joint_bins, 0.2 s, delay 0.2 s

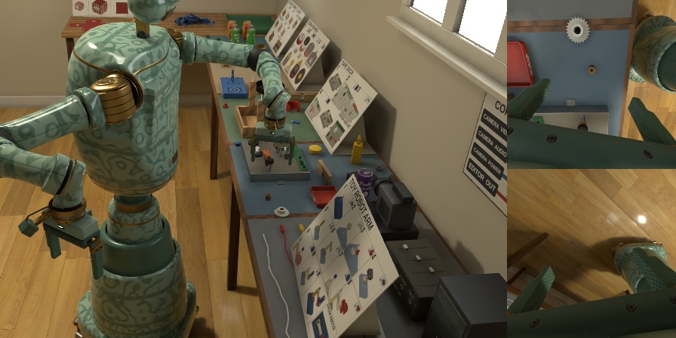R joints 107 132 -90 107 -137 123 -137, 128 -641 246, 0 1 -100, -94 35 0, 110. L joints 90 23 -95 99 113 -101 21, 457 66 163, 1 1 -100, -100 -6 -1, 110. Torso joints 346. Base. Camera 589 -1439 982, -11 86 -50, 99 16 6

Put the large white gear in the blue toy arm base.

128 128 128 127 128 128 127 255 128 127 128 128 128 128 129 255 128 129 125 127
